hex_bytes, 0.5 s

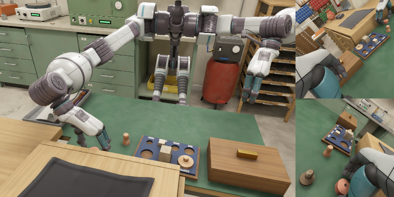R -178 542 535, 0 100 0, 94 0 -35, 55, tips 21 20 153, 30 96 154, 6 96 154. L 391 388 678, 1 100 0, 47 0 88, 49, tips 21 -23 153, 30 -93 155, 6 -93 155. Camera 576, 1 53 85, 100 -3 0

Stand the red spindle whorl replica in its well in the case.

800800852800800800882800800800800800800800800800801800800800800800954800800800800800800800800800
